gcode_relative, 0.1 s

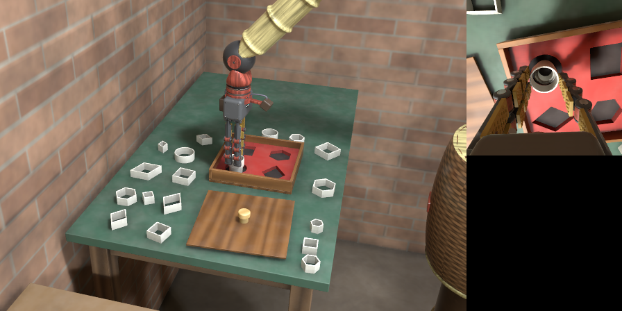R 715 19 866, 0 0 -100, 0 -100 0, 43. Base. Camera 269 1236 1601, 30 -81 -50, -93 -36 2

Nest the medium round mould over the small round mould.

G91 G1 X0.2 Y-0.4 Z-2.6 A0.0 B0.0 C0.0 S36.8
